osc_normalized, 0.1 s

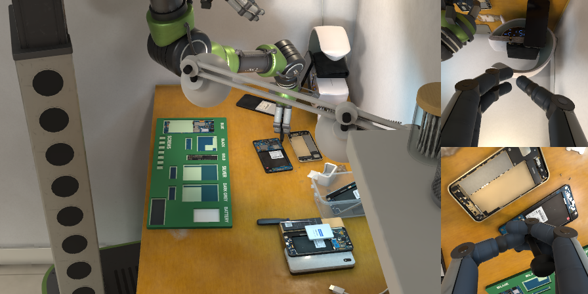R 456 -31 45, -8 -13 -99, -50 -85 15, 0, tips 0 4 125, 12 -1 128, -12 4 127. L 438 165 302, 71 -29 -64, 35 94 -4, 4, tips 0 11 146, 12 -10 147, -12 -10 147. Base. Camera -116 -1398 1054, 23 78 -58, 96 -28 0

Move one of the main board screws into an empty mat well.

[-0.021, 0.002, -0.001, -0.003, 0.011, 0.345, 1.00, 0.000, 0.000, 0.000, 0.000, 0.000, 0.000, 0.000, 0.000, 0.000, 0.000, 0.000, 0.000, 0.000, 0.000, 0.000, 0.93, 0.000, 0.000, 0.000, 0.000, 0.000, 0.000, 0.000, 0.000, 0.000, 0.000, 0.000, 0.000]
